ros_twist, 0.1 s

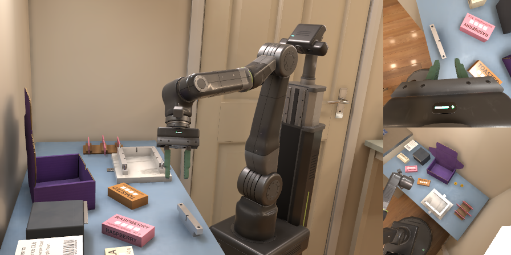R 475 12 103, 32 39 -86, 78 -63 1, 38. Base. Camera 1125 685 487, -69 -67 -26, -71 70 7

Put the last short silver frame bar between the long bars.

twist: {linear: {x: 0.065, y: 0.174, z: -0.037}, angular: {x: 0.08, y: -0.01, z: 0.68}}
gripper: {position: 0.038}
cmd_vel: {linear: {x: 0.000, y: 0.000}, angular: {z: 0.00}}
